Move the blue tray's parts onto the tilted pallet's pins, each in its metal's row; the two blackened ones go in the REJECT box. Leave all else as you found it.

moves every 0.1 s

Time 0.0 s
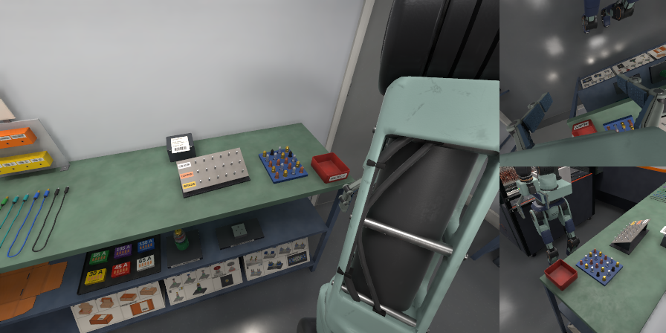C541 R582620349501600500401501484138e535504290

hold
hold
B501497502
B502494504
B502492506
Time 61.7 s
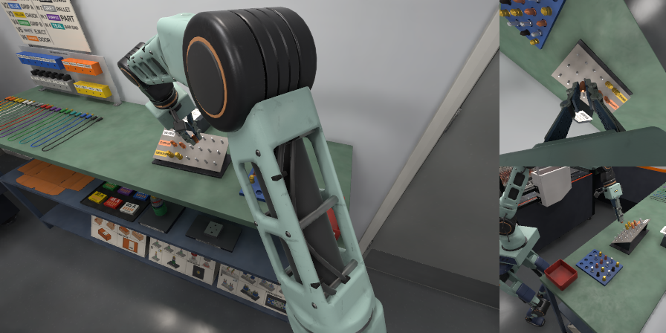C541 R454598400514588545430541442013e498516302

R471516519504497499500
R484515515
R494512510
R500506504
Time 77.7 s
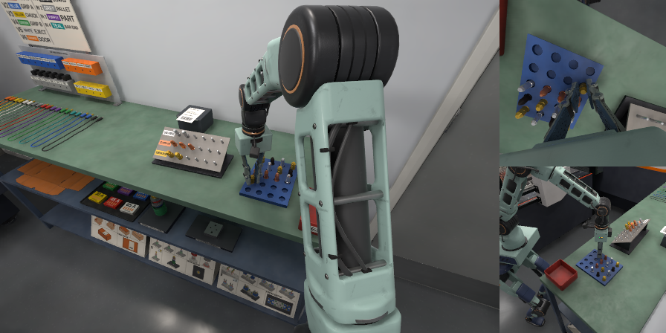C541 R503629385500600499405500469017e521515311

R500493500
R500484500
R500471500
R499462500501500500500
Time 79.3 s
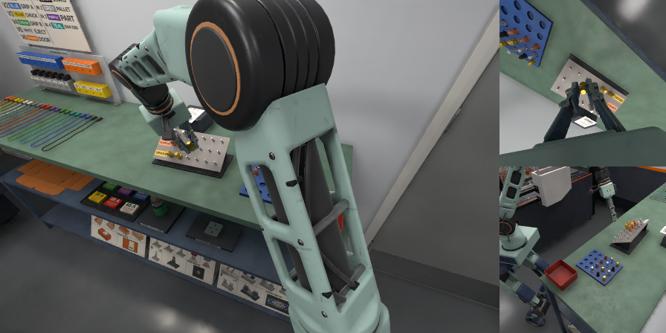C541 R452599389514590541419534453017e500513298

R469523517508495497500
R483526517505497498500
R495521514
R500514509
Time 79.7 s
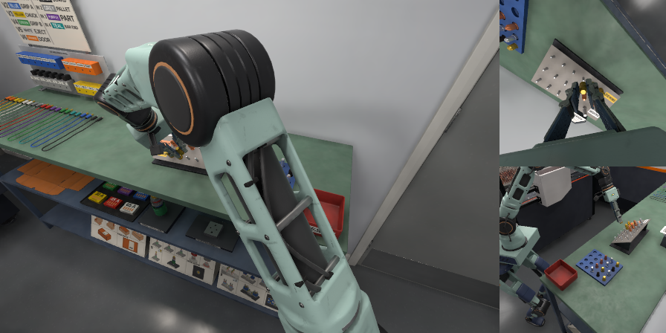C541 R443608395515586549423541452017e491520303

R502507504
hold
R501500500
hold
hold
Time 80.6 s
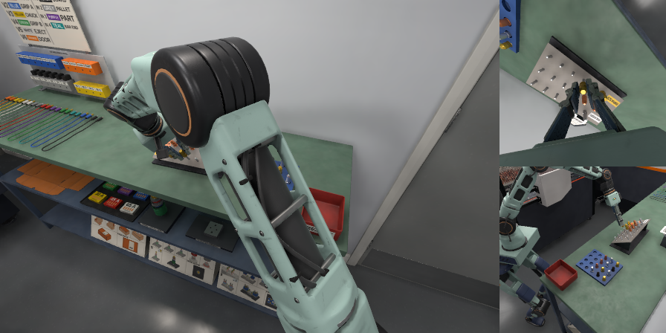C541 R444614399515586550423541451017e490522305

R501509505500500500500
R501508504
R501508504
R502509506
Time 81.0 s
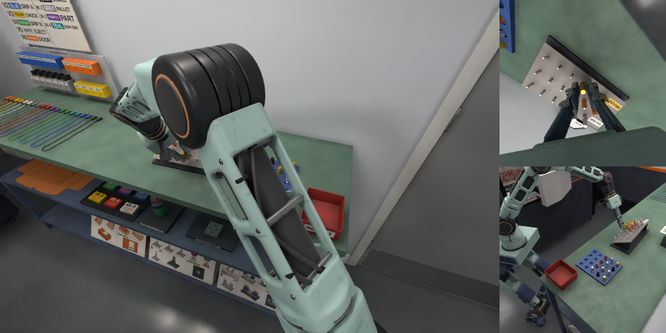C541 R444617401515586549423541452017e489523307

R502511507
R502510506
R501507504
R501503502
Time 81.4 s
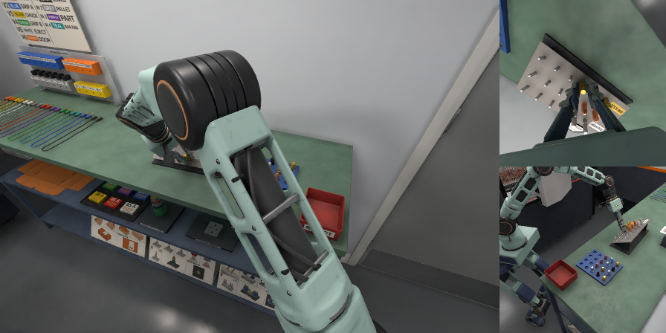C541 R445621403515586549423541452017e488525309

hold
hold
R500500500500500500510
hold
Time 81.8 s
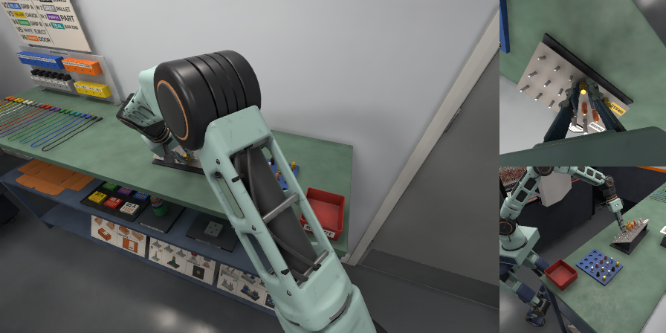C541 R445621403515586549423541451020e488526309

hold
hold
hold
hold
R499493496
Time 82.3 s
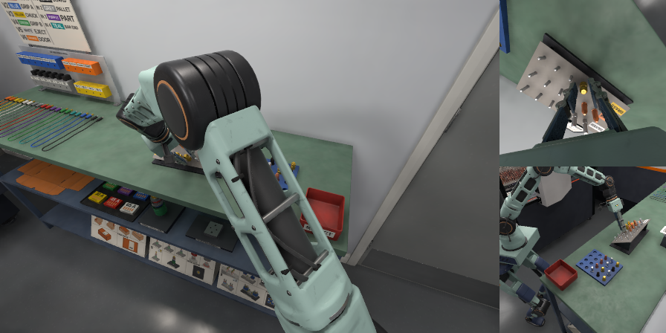C541 R445621403515586549423541452027e488526309

R498485492
R497473484
R501466479
R516466477497501501500
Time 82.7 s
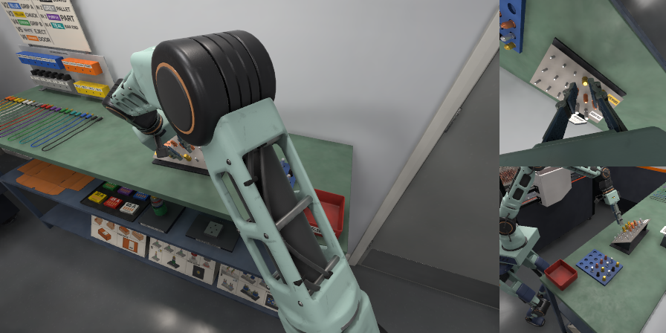C541 R445609396514586549423541451027e492520303

R533472479495502502500
R547482485492503503500
R552491489490504503500
R555498493489504504500
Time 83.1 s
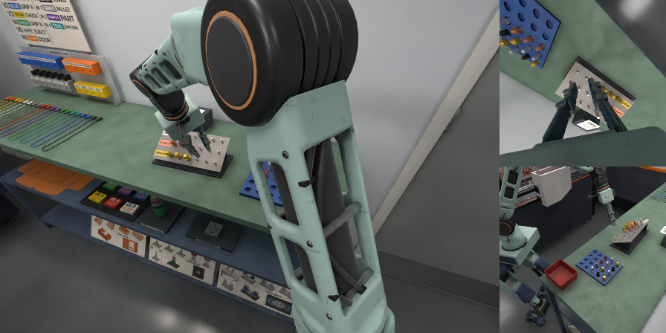C541 R462602390512591541419533451027e505510296

R556502495489504504500
R555503496490504504500
R555504496490504503500
R554504496490504504500
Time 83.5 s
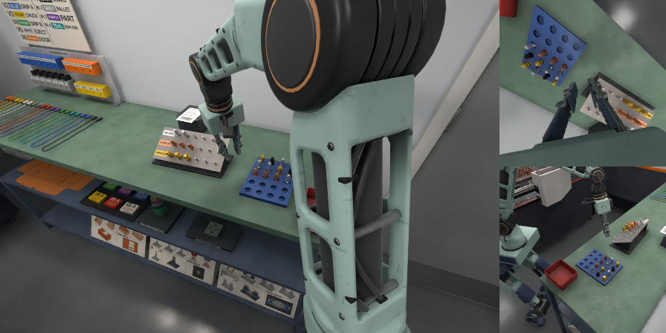C541 R489603388508597524415519452027e516507295

R555505496489504504500
R554505497489504504500
R553506497490503503500
R553510497491503503500
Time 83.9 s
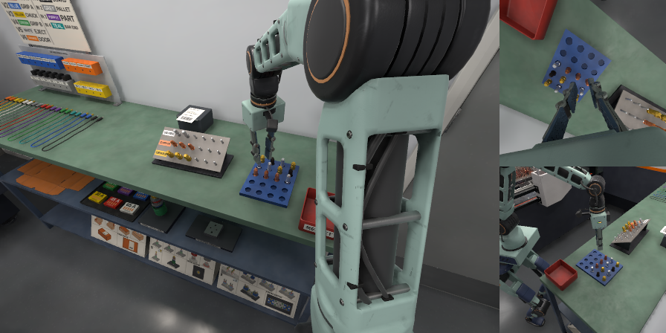C541 R513606386503600509411507454027e524508298

R551513497491503503500
R546517497493503503500
R536520498
R521519499499501500500
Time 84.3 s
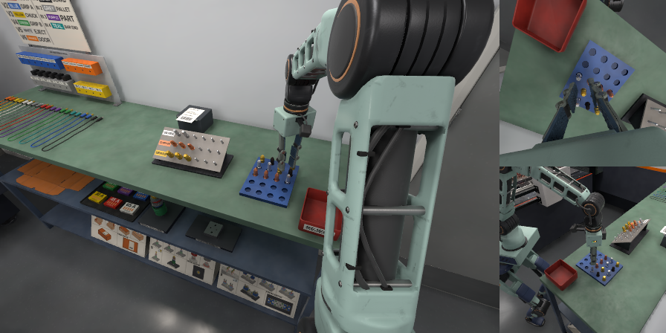C541 R531613385499600500410500457027e530510303

R510516499
R503509500
hold
hold
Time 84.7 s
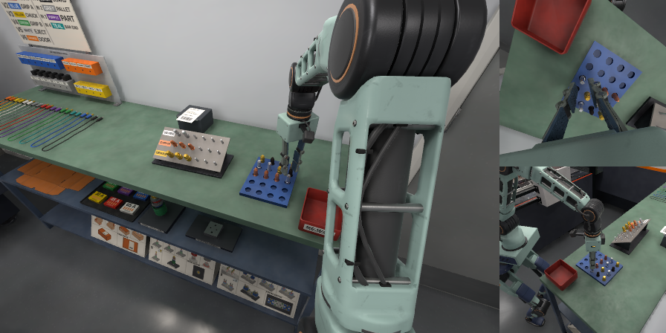C541 R532617385500600500410500457027e531511305

hold
hold
R501504500
R502509499
R501515499
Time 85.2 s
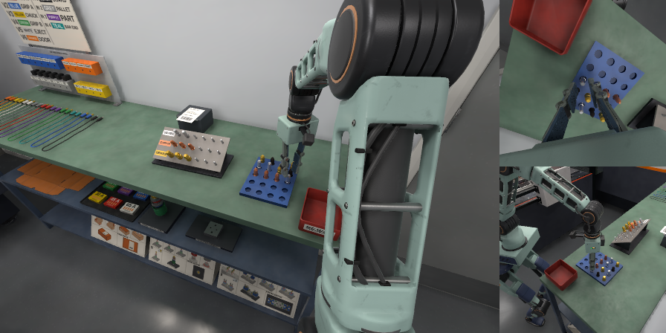C541 R533619385500600500410500457027e531511305

R500517500
R500516500
R500514500
R500511500
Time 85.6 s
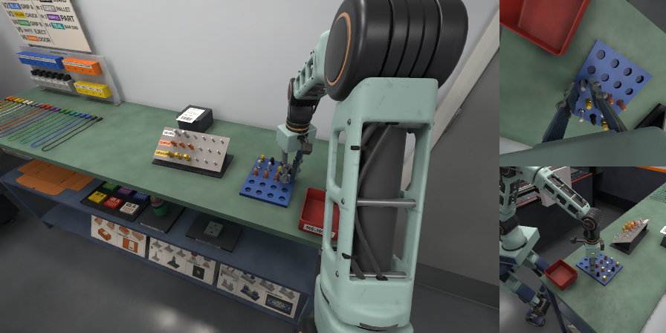C541 R533626385500600500410500457027e531513308

R500507500
R500503500
hold
hold
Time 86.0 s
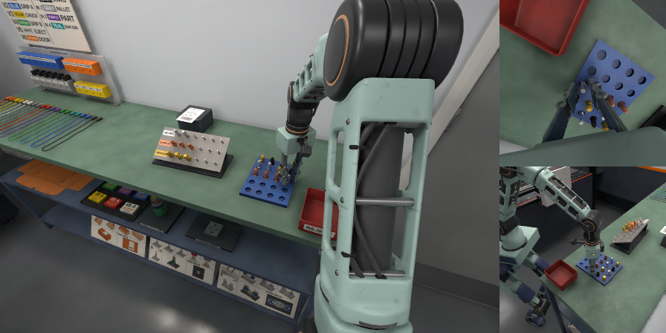C541 R533628385500600500410500457027e531513309

R500500500500500500473
hold
hold
hold
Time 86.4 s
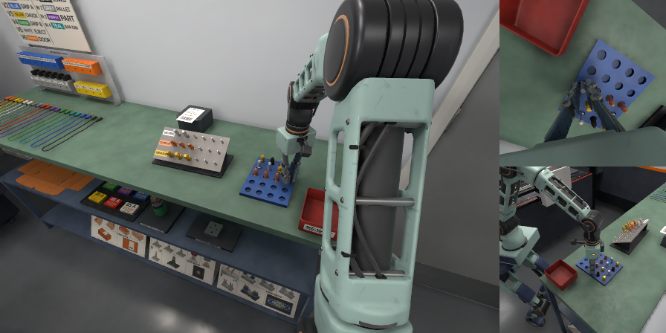C541 R533628385500600500410500457013e532513309

hold
hold
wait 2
R500492500
R500482500
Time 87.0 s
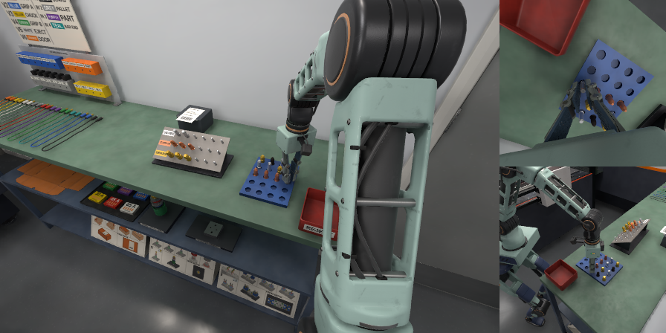C541 R533625385500600500410500457013e531513308

R500468500
R497458501
R487454504501499499500
R475457508503498498500
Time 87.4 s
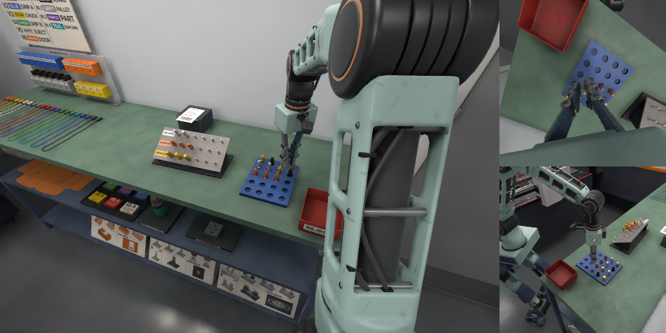C541 R529607386501600502410501456013e530510302

R462466512506497497500
R455477515509497497500
R450485516510496496500
R448490517510496496500
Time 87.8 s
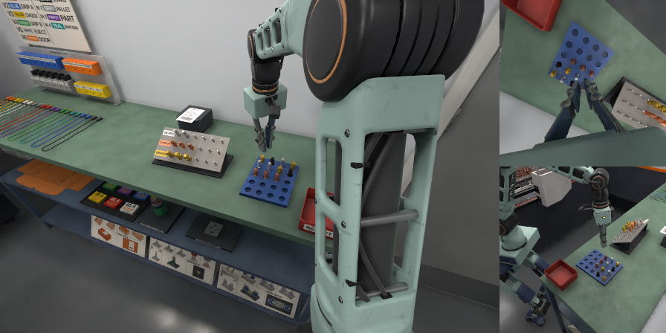C541 R509598392506599515413512452013e524508299

R448494517510496496500
R447496517511496497500
R447498516511496497500
R447497517511496496500
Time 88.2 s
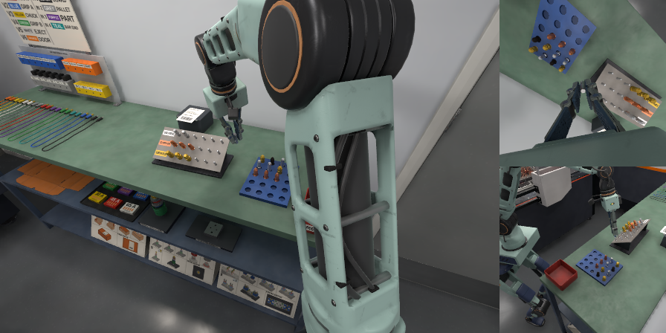C541 R486596400510595530417525450013e516510300

R448498517510497496500
R448498517510496497500
R448499518510496497500
R449500518510496497500
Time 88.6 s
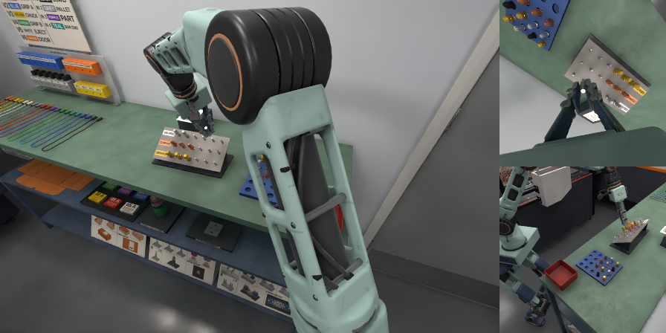C541 R463595407513589544421536451013e504515305

R454503518508497498500
R461505517505498499500
R474507514
R486507509
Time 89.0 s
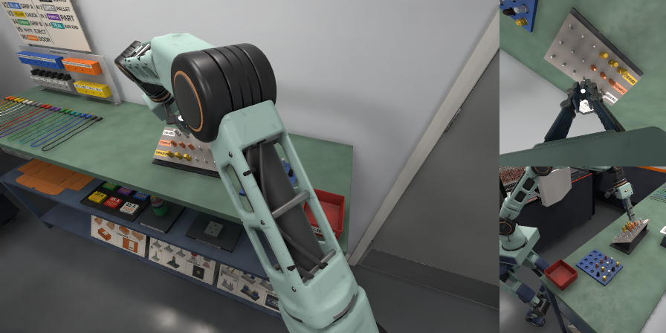C541 R449597413514586549423540451013e493524310

R495504505
hold
hold
hold
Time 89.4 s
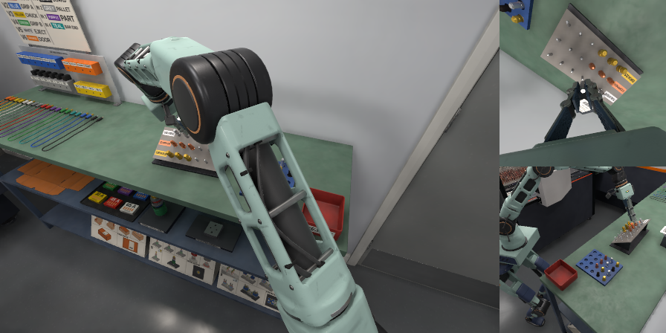C541 R447598414513586549423540451013e492525311

hold
R502505503
R503510505500501499500
R503511506
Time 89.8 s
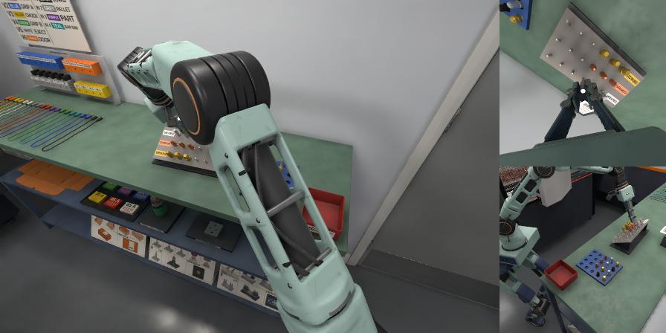C541 R448601416514586549423541451013e491527312

R501509505
R502508505
R502508505
R502510506
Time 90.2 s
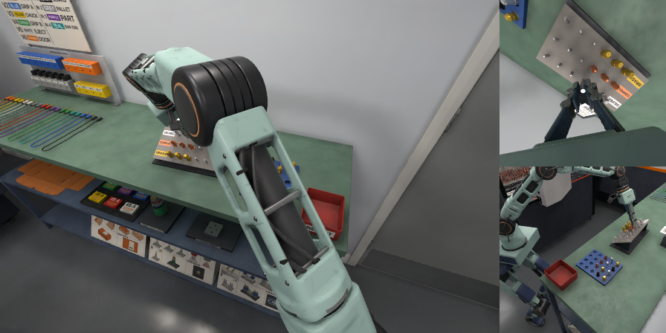C541 R449605418514586549423541452013e491528314

R502511507
R502510506
R502507504
R501503502
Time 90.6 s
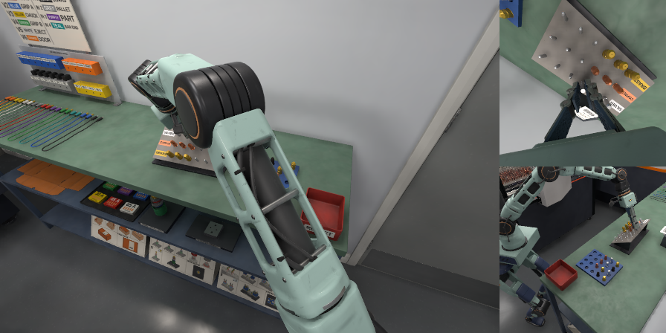C541 R449609420514586549423541452013e490531316

hold
hold
R500500500500500500514
hold
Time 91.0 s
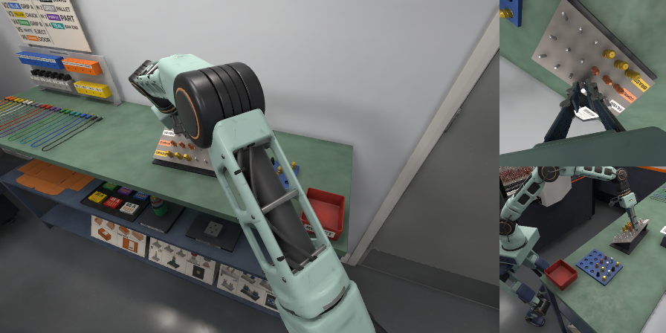C541 R450609420514586549423541452019e490531316

hold
hold
hold
hold
R499494496
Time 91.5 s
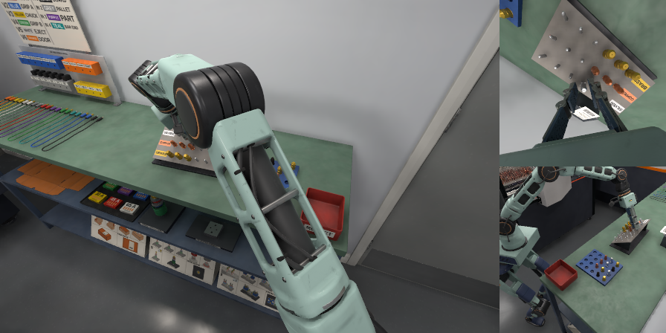C541 R449609420514586549423541452027e490531316

R499487492
R503478485
R510475480
R527482477497501501500
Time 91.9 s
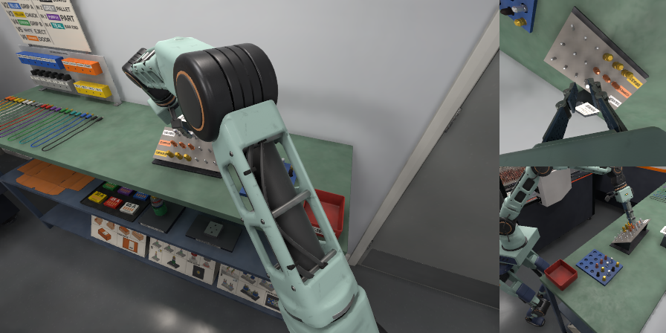C541 R452600413514586549423541451027e493524311

R542494478493503503500
R551502481490504504500
R551504481489504504500
R551505482488504504500
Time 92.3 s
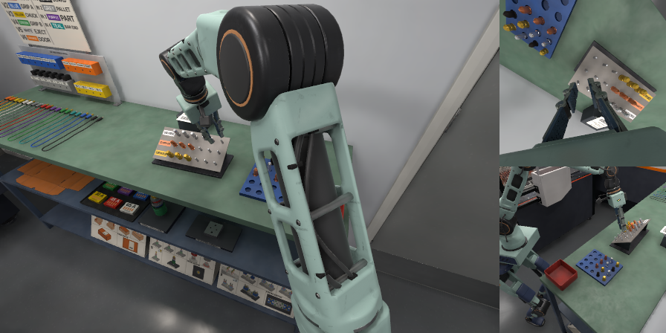C541 R474600405511592537418529451027e506515305

R550506483488504504500
R550507483488504505500
R551507482488504505500
R551508483488504504500
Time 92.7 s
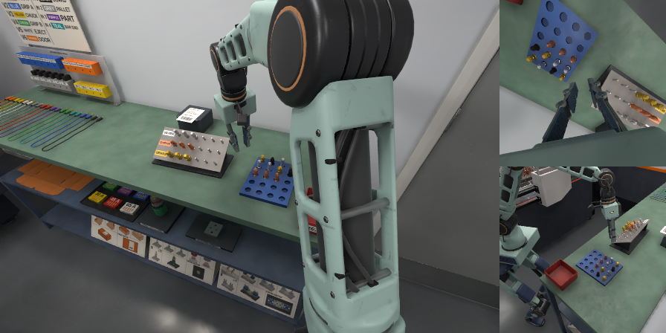C541 R496603397506598520414515452027e518511303

R550511483488504504500
R548514484488504504500
R548517484489504504500
R539521487492503503500
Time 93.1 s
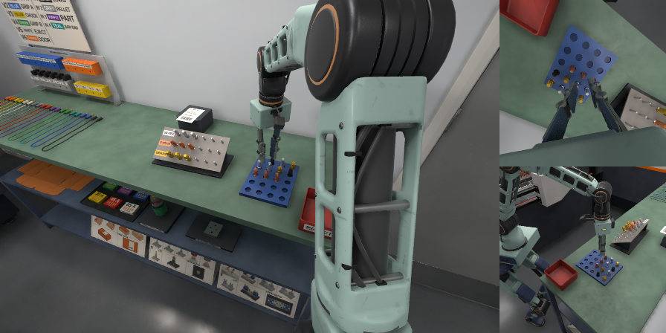C541 R517610390501600503410502456027e526511305

R530524490495502502500
R517521494
R508516498499501499500
R502508500
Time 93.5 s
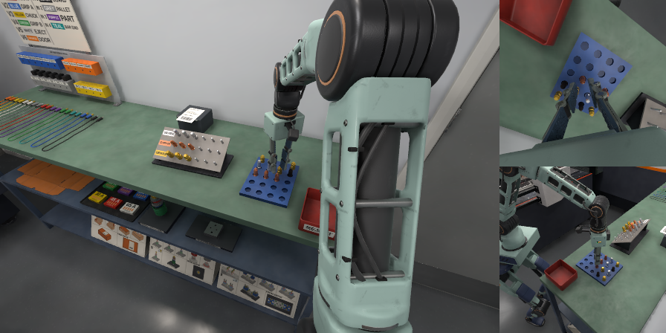C541 R523618388500600500410500457027e529513308

R500503500
hold
hold
hold
R500504500
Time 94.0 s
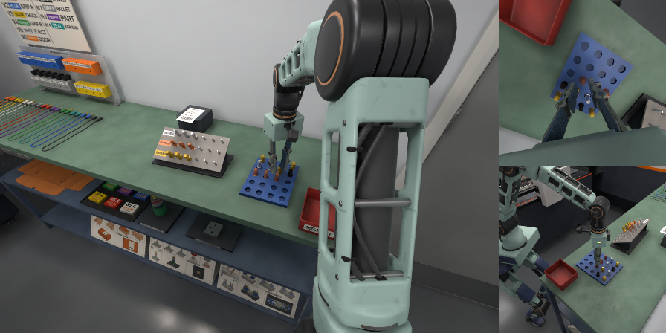C541 R523618388500600500410500457027e529513308

R500509500
R500514500
R500516500
R500516500
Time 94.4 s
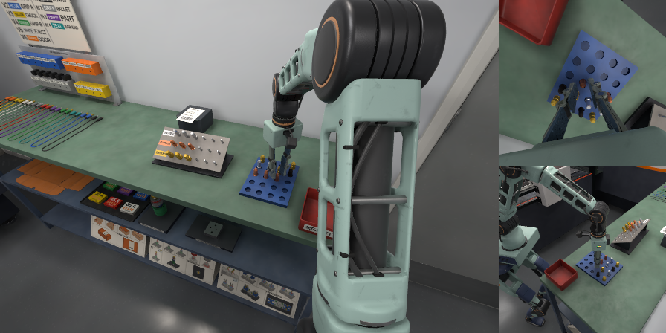C541 R523624388500600500410500457027e529514310

R500514500
R500511500
R500507500
R500504500
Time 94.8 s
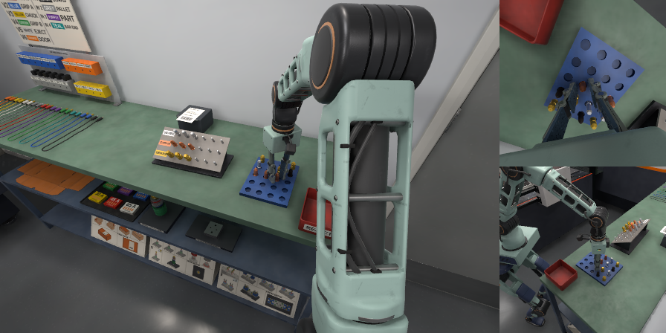C541 R523629388500600500410500457027e529515312

hold
hold
R500499500500500501473
hold
